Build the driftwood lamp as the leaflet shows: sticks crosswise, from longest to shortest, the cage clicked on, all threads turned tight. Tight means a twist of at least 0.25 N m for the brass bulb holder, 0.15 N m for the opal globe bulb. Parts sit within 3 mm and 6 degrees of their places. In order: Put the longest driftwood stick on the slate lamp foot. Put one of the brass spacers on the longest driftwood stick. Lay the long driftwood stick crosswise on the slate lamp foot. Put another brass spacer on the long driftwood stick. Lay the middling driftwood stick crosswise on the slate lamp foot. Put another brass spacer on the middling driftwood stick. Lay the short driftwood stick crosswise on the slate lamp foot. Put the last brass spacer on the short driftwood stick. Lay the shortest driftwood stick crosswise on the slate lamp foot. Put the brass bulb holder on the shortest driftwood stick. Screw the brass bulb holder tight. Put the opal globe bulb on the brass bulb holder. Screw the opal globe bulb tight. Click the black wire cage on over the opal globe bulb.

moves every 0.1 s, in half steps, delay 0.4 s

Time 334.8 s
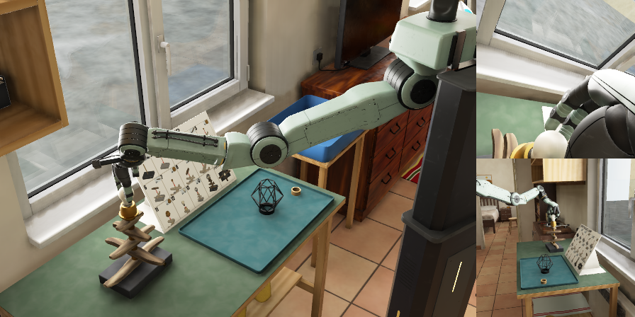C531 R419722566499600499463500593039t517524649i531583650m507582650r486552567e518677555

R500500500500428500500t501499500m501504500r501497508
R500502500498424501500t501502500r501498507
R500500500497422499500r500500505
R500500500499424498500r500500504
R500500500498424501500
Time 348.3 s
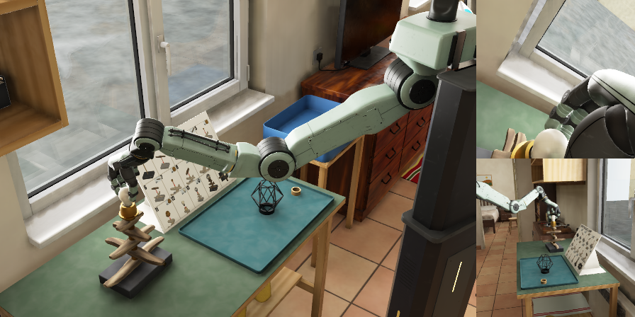C531 R419723566499600499435500576036t518527648i531583650m507582649r486551567e524691559

R499500503502528499500t506521495r500501500
R499500503502518499500
hold
R499500503500504500500t508522495
R499500503500504500500
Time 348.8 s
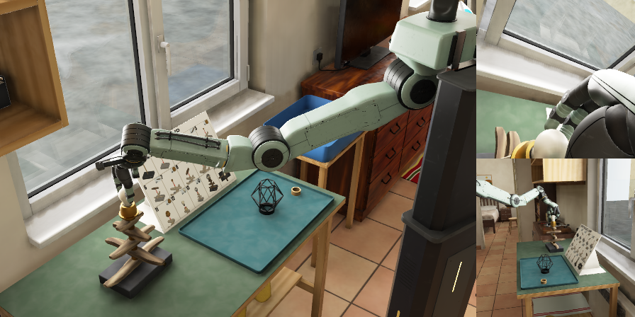C531 R419723566500600499457501590036t516528648i531582650m507582649r486551567e520680555

R499500503499504498500
R499500503499504498500
Rt509522495
R499500503502502499500
hold
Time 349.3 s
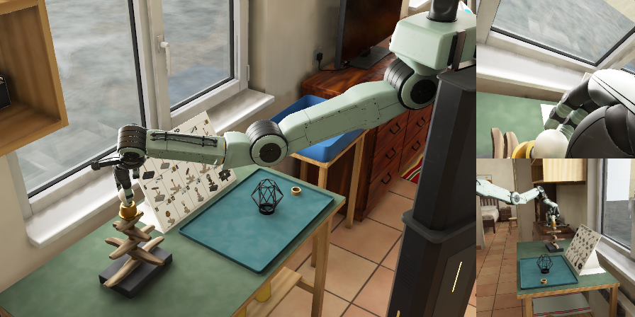C531 R419723566499600500466500594036t516527648i531582650m507582649r486552567e518676554

hold
R498500501500500500500t510522495i498489497
hold
hold
hold
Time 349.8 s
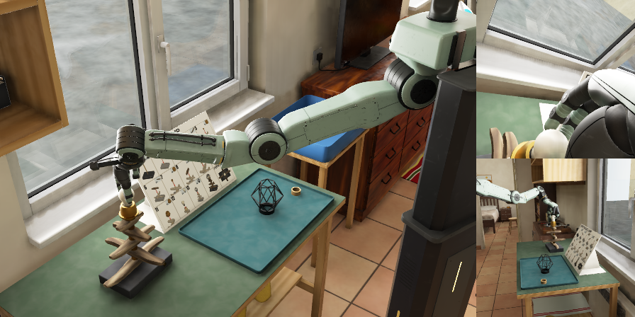C531 R419723566499600500467500595036t516527648i531582650m507582649r486552567e517674554

Rt509518496i498491498m500494498
Rt503507499i499497499m500498499
Rt500499500i500501500m500501500
hold
Rt501500500i500501500m500501500
Rt501500500i500501500m500501500
Rt501498500i500503500m500503500
Rt502495500i500507500m500506500r500499503
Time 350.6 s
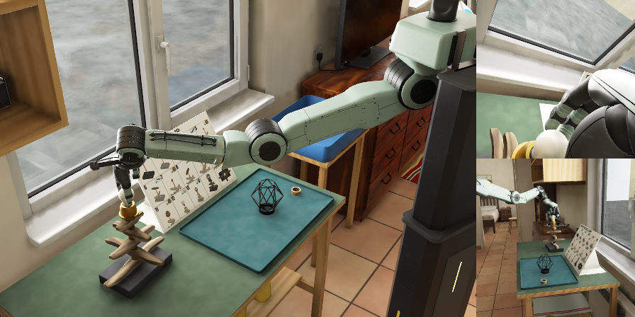C531 R419723566499600500467500594037t516526648i530582650m507583649r486552567e517674554

Rt503495500r500498506
Rt503498500r500499506
Rm501502500r500499507
Rt501501500m501501501r500499506
Rr500498505
